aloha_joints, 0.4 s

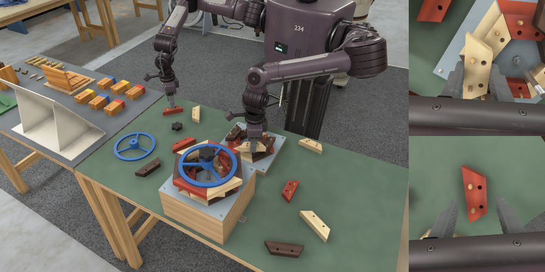R joints 114 61 -129 98 -71 9 -30, 474 -368 55, 0 0 -100, -43 -90 0, 52. L joints 109 28 -117 104 -69 12 -60, 463 105 79, 0 0 -100, -71 -71 0, 32. Torso joints 711. Base. Camera 1103 593 822, -49 -58 -65, -73 68 -5
[1.906, 0.482, -2.036, 1.814, -1.200, 0.211, -1.050, 0.29, 1.990, 1.069, -2.253, 1.704, -1.233, 0.152, -0.532, 0.47, 0.711, 0.000, 0.000, 0.000]

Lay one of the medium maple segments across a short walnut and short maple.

[1.891, 0.480, -2.041, 1.811, -1.192, 0.198, -1.043, 0.20, 1.910, 1.053, -2.257, 1.678, -1.163, 0.123, -0.523, 0.47, 0.711, 0.000, 0.000, 0.000]
